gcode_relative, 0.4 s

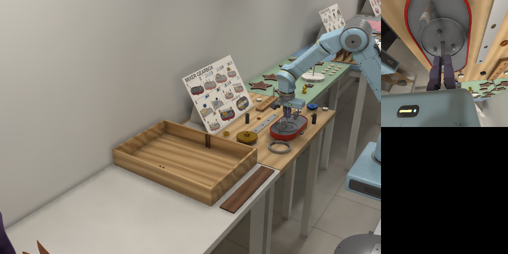R 512 73 944, 0 -11 -99, 100 1 0, 6. Base. Camera -121 1568 1702, 56 -70 -46, -79 -61 -4

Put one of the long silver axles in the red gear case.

G91 G1 X1.0 Y-0.1 Z-8.2 A0.0 B0.0 C0.0 S0.0
